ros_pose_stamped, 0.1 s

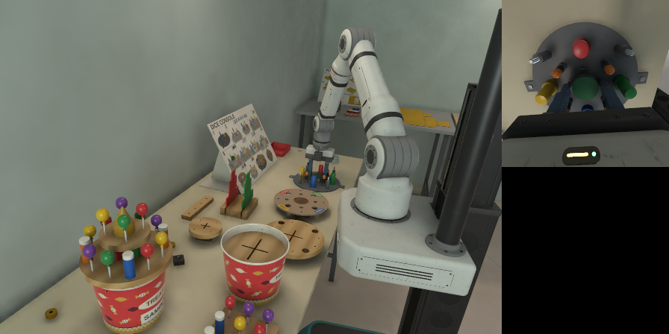R 253 -458 35, 0 0 -100, -99 17 0, 53. Base. Camera 235 964 642, 20 -90 -39, -97 -23 4
pose: {position: {x: 0.2528, y: -0.4578, z: 0.0352}, orientation: {x: 0.645, y: -0.764, z: 0.000, w: 0.001}}
gripper: {position: 0.0526}
base: {forward: 0.0000, left: 0.0000, turn_left: 0.000}

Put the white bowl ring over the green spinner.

pose: {position: {x: 0.2528, y: -0.4578, z: 0.0390}, orientation: {x: 0.645, y: -0.765, z: 0.000, w: 0.001}}
gripper: {position: 0.0596}
base: {forward: 0.0001, left: 0.0000, turn_left: 0.000}
